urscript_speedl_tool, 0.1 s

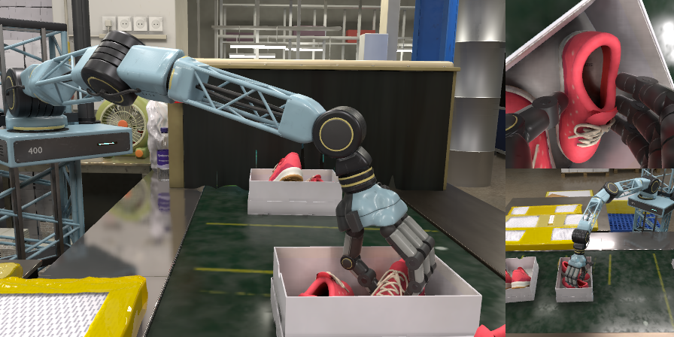R 247 339 752, 36 93 -10, 74 -35 -57, 53, tips 0 -39 176, 30 38 178, 0 38 178, -30 35 178. Camera 406, 0 19 98, 100 -1 0

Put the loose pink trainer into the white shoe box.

speedl(in_tool([0.000, 0.000, 0.000, 0.00, 0.00, 0.00]), a=5)
rq_move(160)
set_thumb([0.000, -0.031, 0.009])
set_index([0.000, 0.033, 0.002])
set_middle([0.000, 0.033, 0.001])
set_ring([0.000, 0.033, 0.002])
